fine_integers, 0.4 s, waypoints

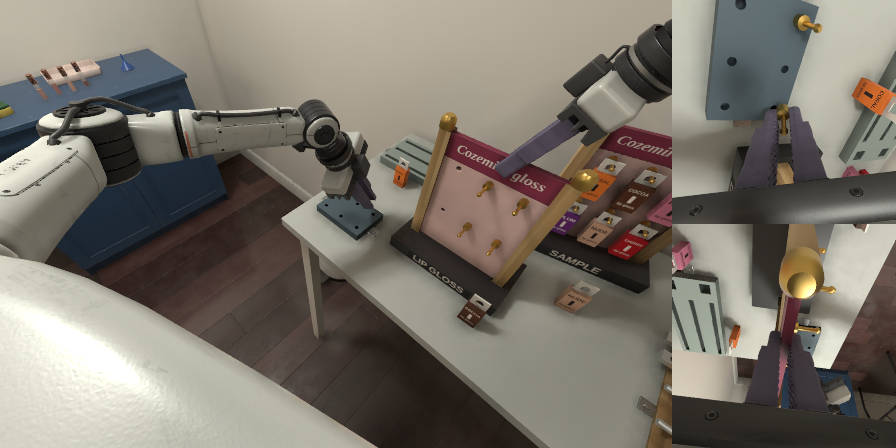R 592 -26 271, 13 40 -91, -95 30 0, 9. L 616 203 67, 38 -27 -88, 92 14 36, 13. Base. Head 28 49. Camera 139 37 557, 58 31 -75, 47 -88 0
59182,-2626,27058,-16342,22329,3644,891,61641,20342,6716,17945,19602,837,1257,0,0,0,4879,8543

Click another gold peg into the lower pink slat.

59165,-2612,27060,-16334,22333,3635,34,58794,15114,8062,17047,14988,3840,0,-7,-7,4,4877,8543
